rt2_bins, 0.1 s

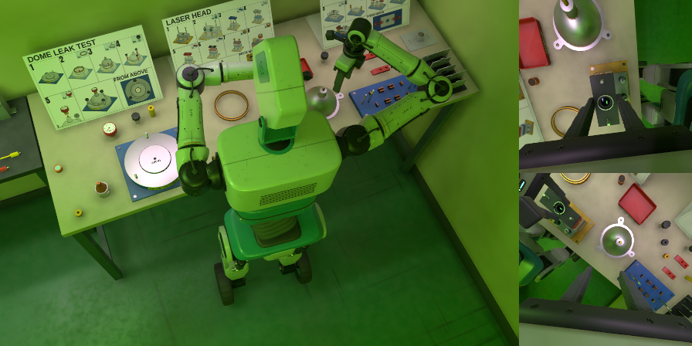R 329 -334 1111, 0 0 -100, 63 -78 0, 62. L 340 -115 990, 0 0 -100, -99 -11 0, 50. Base. Camera -540 285 2506, 39 -16 -91, -28 -96 5

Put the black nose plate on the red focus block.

0 128 128 128 128 128 128 132 128 128 127 128 128 128 132 128 128 128
